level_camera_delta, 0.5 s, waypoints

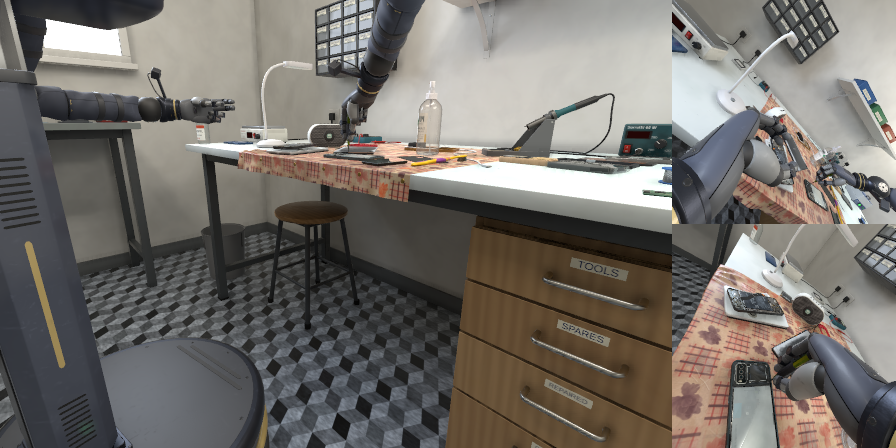R 37 40 972, -7 99 14, -33 -15 93, 3, tips 16 38 124, 24 56 126, 6 55 125, -10 43 56, -22 41 51. L -338 -49 1103, 95 0 -33, -33 0 -95, 35, tips 15 -22 124, 24 -72 125, 6 -72 125, -10 -40 66, -22 -39 59. Base. Camera 856, 0 29 96, 100 0 0

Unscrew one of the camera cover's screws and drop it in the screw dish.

R501510499499461501497t500510497i499495498m500496499r500500500l500500500 L501501501500500500499t500500500i500500500m500500500r500500500l500500499 B500500500
